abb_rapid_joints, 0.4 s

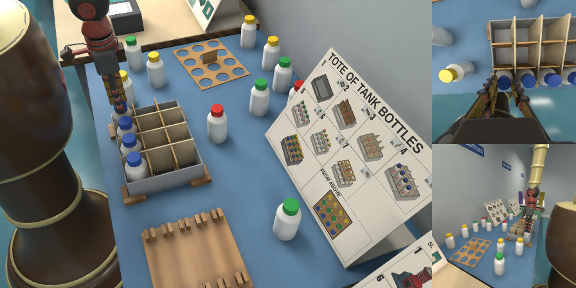R joints 17 3 64 110 -3 2 -12, 322 -87 130, 2 -1 -100, -1 -100 1, 32. Torso joints 375. Base. Camera 322 -855 777, 22 63 -75, 94 -34 0
MoveAbsJ [16.6,2.8,64.2,110.1,-3.5,1.8,-12.4], vmax, fine, tool0;
g_MoveTo 31.8;
Set_torso [375.4];
Set_base [0.0,0.0,0.0];

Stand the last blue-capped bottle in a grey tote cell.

MoveAbsJ [16.5,2.2,65.4,109.2,-4.8,2.0,-10.9], vmax, fine, tool0;
g_MoveTo 46.2;
Set_base [0.2,0.1,0.0];
